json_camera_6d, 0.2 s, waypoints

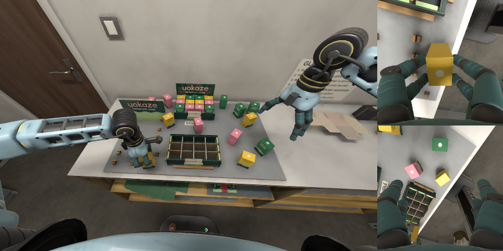R 311 -17 429, 0 64 77, 45 69 -57, 112, tips 19 -66 131, 19 66 131, -19 66 131, -19 -66 131. L -183 136 534, 0 64 77, 18 76 -63, 34, tips 18 24 131, 19 -26 131, -19 -25 131, -19 25 131. Base. Head 3 50. Camera 613, 0 -64 -77
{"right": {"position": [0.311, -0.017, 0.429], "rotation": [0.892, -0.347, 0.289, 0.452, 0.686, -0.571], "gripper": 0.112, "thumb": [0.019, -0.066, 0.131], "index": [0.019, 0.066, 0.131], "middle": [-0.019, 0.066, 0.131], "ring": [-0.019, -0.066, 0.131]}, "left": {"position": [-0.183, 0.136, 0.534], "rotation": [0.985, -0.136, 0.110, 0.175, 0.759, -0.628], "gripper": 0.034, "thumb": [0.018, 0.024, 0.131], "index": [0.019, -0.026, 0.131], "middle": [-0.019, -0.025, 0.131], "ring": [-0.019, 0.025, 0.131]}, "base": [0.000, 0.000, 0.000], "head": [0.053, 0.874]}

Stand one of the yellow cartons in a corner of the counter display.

{"right": {"position": [0.311, -0.016, 0.429], "rotation": [0.892, -0.346, 0.290, 0.452, 0.686, -0.571], "gripper": 0.112, "thumb": [0.019, -0.066, 0.131], "index": [0.019, 0.066, 0.131], "middle": [-0.019, 0.066, 0.131], "ring": [-0.019, -0.066, 0.131]}, "left": {"position": [-0.158, 0.087, 0.516], "rotation": [0.993, -0.089, 0.072, 0.115, 0.765, -0.634], "gripper": 0.019, "thumb": [0.018, 0.012, 0.127], "index": [0.019, -0.008, 0.126], "middle": [-0.019, -0.009, 0.126], "ring": [-0.019, 0.009, 0.126]}, "base": [0.000, 0.000, 0.000], "head": [0.053, 0.874]}
